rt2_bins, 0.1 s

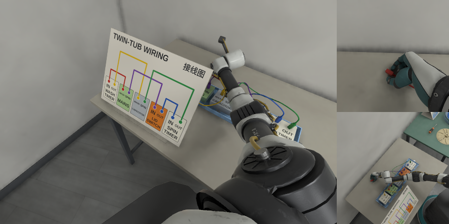R 545 -709 14, 61 7 -79, 12 -99 0, 15, tips 16 26 124, 15 69 125, 7 43 74, -10 40 66, -22 39 59. Base. Camera 82 -49 557, 48 -36 -80, -56 -83 3

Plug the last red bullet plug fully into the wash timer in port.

0 128 128 128 128 128 128 230 128 130 128 128 126 128 128 128 128 128 128 128 128 128 128 128 128 128
